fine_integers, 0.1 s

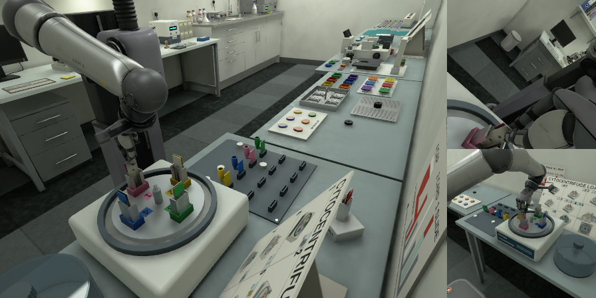R 406 -323 192, -7 1 -100, -99 13 7, 0, tips 13 31 105, 14 43 105, 6 37 55, -9 36 48. Base. Camera 855 -568 489, -52 67 -52, 81 59 -5
40561,-32330,19243,20403,-23227,-796,0,1262,3137,10537,1419,4269,10533,572,3699,5451,-852,3558,4830,0,0,0

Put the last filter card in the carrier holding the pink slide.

40648,-32117,20751,20420,-23220,-829,0,1262,2737,10537,1319,4869,10633,570,3700,5442,-850,3562,4822,0,8,0
